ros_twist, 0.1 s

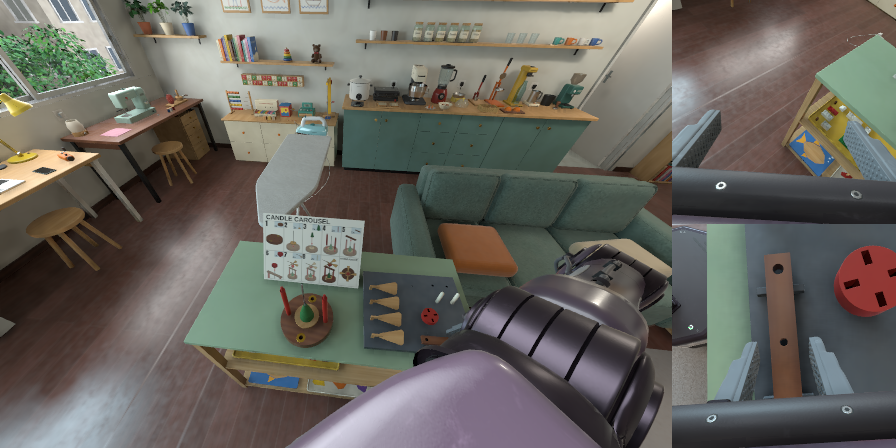R 141 -539 55, 31 39 -86, 78 -62 0, 44. L 240 397 347, 83 -2 -56, 7 -99 13, 110. Base. Head -34 43. Camera 135 -32 873, 60 -42 -69, -56 -83 1

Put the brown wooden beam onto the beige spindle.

right_twist: {linear: {x: 0.017, y: 0.028, z: -0.053}, angular: {x: 0.00, y: 0.00, z: 0.00}}
right_gripper: {position: 0.044}
left_twist: {linear: {x: 0.000, y: 0.000, z: 0.000}, angular: {x: 0.00, y: 0.00, z: 0.00}}
left_gripper: {position: 0.110}
cmd_vel: {linear: {x: 0.000, y: 0.000}, angular: {z: 0.00}}
head: {pan: 0.00, tilt: 0.00}
